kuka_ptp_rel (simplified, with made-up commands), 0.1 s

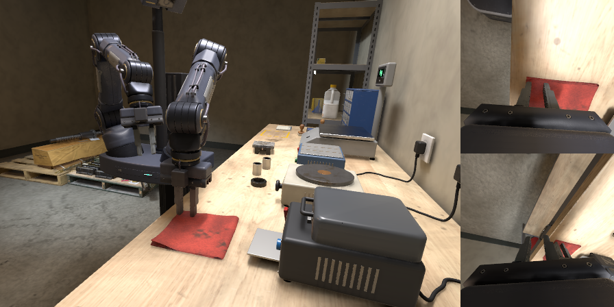R joints -57 51 -6 72 -12 54 28, 426 236 123, 24 24 -94, -51 85 9, 25. L joints 17 35 -3 77 -19 62 -8, 518 407 17, 0 0 -100, -6 100 0, 24. Torso joints 496. Camera 1036 672 321, -92 -28 -27, -30 95 3

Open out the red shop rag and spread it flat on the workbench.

R: PTP_REL {A1 -0.01, A2 -0.03, A3 0.00, A4 0.06, A5 0.00, A6 -0.04, A7 0.01}
L: PTP_REL {A1 -0.01, A2 -0.03, A3 -0.01, A4 0.05, A5 -0.01, A6 -0.03, A7 0.02}
L: GRIP(14.1)
